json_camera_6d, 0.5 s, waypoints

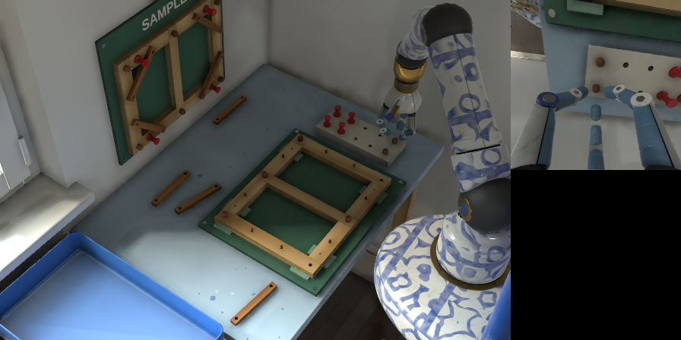R 368 -102 1886, 0 69 72, -51 -62 59, 27, tips 0 -22 147, 19 11 146, -18 11 147. Base. Camera 1352, 0 -69 -72
{"arm": {"position": [0.368, -0.102, 1.886], "rotation": [-0.859, 0.369, -0.355, -0.512, -0.620, 0.594], "gripper": 0.027, "thumb": [0.000, -0.022, 0.147], "index": [0.019, 0.011, 0.146], "middle": [-0.018, 0.011, 0.147]}, "base": [0.000, 0.000, 0.000]}

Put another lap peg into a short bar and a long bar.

{"arm": {"position": [0.367, -0.083, 1.907], "rotation": [-0.859, 0.372, -0.352, -0.512, -0.625, 0.589], "gripper": 0.019, "thumb": [0.000, -0.017, 0.147], "index": [0.015, 0.009, 0.146], "middle": [-0.014, 0.009, 0.147]}, "base": [0.000, 0.000, 0.000]}
